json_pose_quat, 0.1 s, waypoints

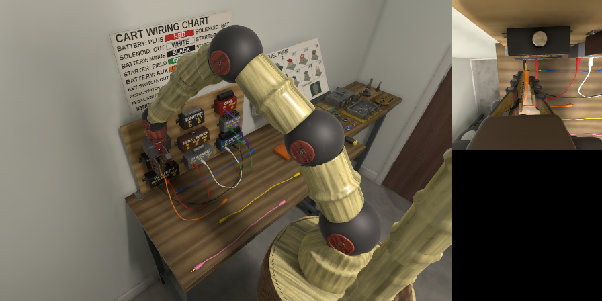R 720 20 1087, 19 -4 -98, -19 -98 0, 11. Camera 45 434 1833, 47 -59 -65, -78 -63 1
{"arm": {"position": [0.720, 0.020, 1.087], "rotation": [0.009, 0.991, -0.095, 0.099], "gripper": 0.011}}

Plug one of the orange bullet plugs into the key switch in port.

{"arm": {"position": [0.721, 0.020, 1.087], "rotation": [0.009, 0.991, -0.095, 0.098], "gripper": 0.000}}
